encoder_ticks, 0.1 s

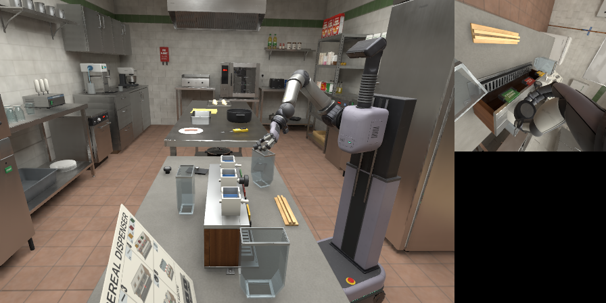R joints 139 19 38 101 -105 -21 2, 601 -13 235, 72 -31 -62, 26 95 -18, 33, tips 12 15 104, 19 59 105, 4 61 105, -8 36 47. Torso joints 733. Base. Camera 1128 875 563, -37 -87 -33, -92 38 2
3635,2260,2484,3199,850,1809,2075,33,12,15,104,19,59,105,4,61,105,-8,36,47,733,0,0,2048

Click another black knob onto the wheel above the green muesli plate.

3494,2161,2559,3099,544,1689,2301,18,15,50,92,18,43,100,4,42,98,-8,36,47,733,0,0,2048
